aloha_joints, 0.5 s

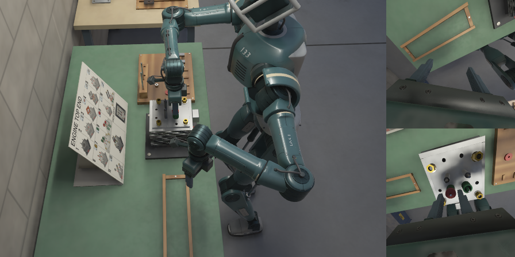R joints 85 3 -85 96 86 -95 92, 367 73 185, 0 0 -100, 0 -100 0, 34. L joints 123 97 -115 128 -88 98 -9, 300 395 212, 0 -1 -100, -66 -75 1, 82. Torso joints 438. Base. Camera 367 1119 1382, -4 -62 -79, -100 6 1
[2.142, 1.691, -2.004, 2.238, -1.532, 1.711, -0.153, 0.74, 1.487, 0.057, -1.489, 1.675, 1.495, -1.656, 1.611, 0.31, 0.438, 0.000, 0.000, 0.000]

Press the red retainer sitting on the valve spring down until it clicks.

[2.141, 1.692, -2.005, 2.238, -1.533, 1.710, -0.153, 0.74, 1.468, 0.058, -1.505, 1.675, 1.474, -1.640, 1.609, 0.31, 0.438, 0.000, 0.000, 0.000]
